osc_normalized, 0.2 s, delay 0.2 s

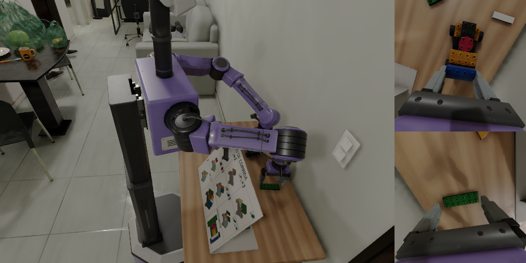R 484 -250 45, 0 0 -100, -94 35 0, 94. L 513 -37 91, 0 16 -99, 100 1 0, 63. Base. Camera -88 -759 934, 25 71 -66, 95 -31 3

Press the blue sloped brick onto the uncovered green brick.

[0.000, 0.000, 0.000, 0.000, 0.000, 0.000, -1.00, 0.001, 0.015, -0.022, 0.000, 0.000, 0.000, -0.07, 0.000, 0.000, 0.000]
